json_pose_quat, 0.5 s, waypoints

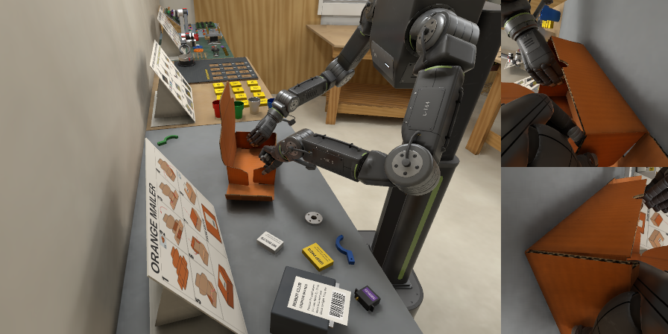R 495 -107 829, 68 -16 -72, 16 98 -6, 4, tips 9 32 103, 17 48 103, 4 49 103, -10 49 101, -23 50 92. L 461 119 856, 55 5 -83, -7 100 1, 0, tips 12 -35 102, 14 -45 103, 5 -38 52, -8 -36 47, -18 -35 43. Base. Camera 496 976 1463, 1 -82 -57, -100 -1 -1
{"right": {"position": [0.495, -0.107, 0.829], "rotation": [0.370, 0.065, 0.925, -0.058], "gripper": 0.004, "thumb": [0.009, 0.032, 0.103], "index": [0.017, 0.048, 0.103], "middle": [0.004, 0.049, 0.103], "ring": [-0.010, 0.049, 0.101], "little": [-0.023, 0.050, 0.092]}, "left": {"position": [0.461, 0.119, 0.856], "rotation": [0.289, -0.032, 0.957, 0.016], "gripper": 0.000, "thumb": [0.012, -0.035, 0.102], "index": [0.014, -0.045, 0.103], "middle": [0.005, -0.038, 0.052], "ring": [-0.008, -0.036, 0.047], "little": [-0.018, -0.035, 0.043]}, "base": [0.000, 0.000, 0.000]}

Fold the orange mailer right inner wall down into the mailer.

{"right": {"position": [0.497, -0.107, 0.814], "rotation": [0.371, 0.066, 0.924, -0.061], "gripper": 0.000, "thumb": [0.017, 0.060, 0.087], "index": [0.017, 0.038, 0.099], "middle": [0.004, 0.044, 0.101], "ring": [-0.010, 0.047, 0.100]}, "left": {"position": [0.463, 0.120, 0.850], "rotation": [0.288, -0.031, 0.957, 0.018], "thumb": [0.016, -0.057, 0.091], "index": [0.018, -0.025, 0.093], "middle": [0.005, -0.038, 0.053], "ring": [-0.009, -0.035, 0.047]}, "base": [0.000, 0.000, 0.001]}
